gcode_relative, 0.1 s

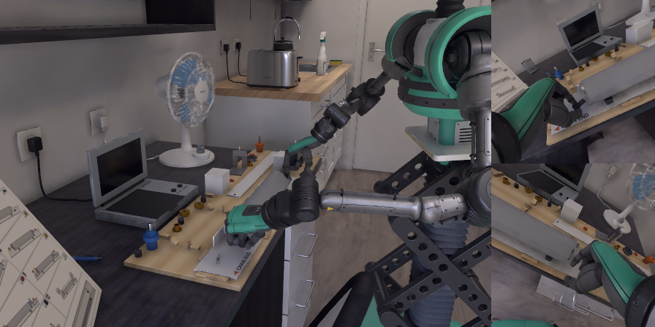R 391 -65 53, 4 21 -98, 97 -24 -1, 13, tips 15 27 124, 15 66 125, 7 44 74, -10 40 66, -22 38 59. L 511 336 52, 16 -31 -94, -94 24 -24, 2, tips 19 -35 124, 16 -59 126, 7 -45 62, -10 -43 56, -22 -42 51. Base. Camera 423 1130 511, 10 -94 -33, -99 -10 0

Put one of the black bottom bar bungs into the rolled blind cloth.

T1 G91 G1 X1.2 Y1.9 Z-1.0 A0.0 B0.0 C0.0 S13.3
T2 G91 G1 X0.0 Y0.0 Z0.0 A1.0 B-0.1 C-1.5 S0.0
